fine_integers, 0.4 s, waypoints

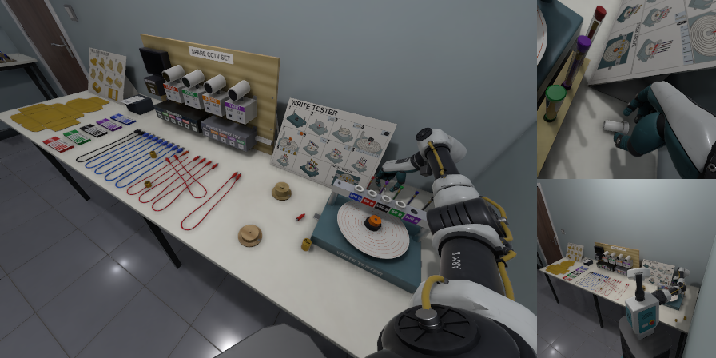R 377 -716 52, -9 -6 -99, 93 34 -11, 18, tips 15 24 124, 15 71 125, 6 44 74, -10 40 66, -22 39 60. Base. Camera 115 -46 575, 64 -35 -68, -45 -89 4
37692,-71633,5222,-17676,-25383,1526,1812,1481,2421,12425,1501,7105,12539,620,4361,7418,-975,4030,6635,-2170,3910,5973,0,0,0

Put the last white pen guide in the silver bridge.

37615,-71635,1623,-17678,-25382,1522,1808,1468,2432,12427,1476,7117,12535,615,4358,7424,-975,4032,6648,-2156,3911,5977,2,-1,-2
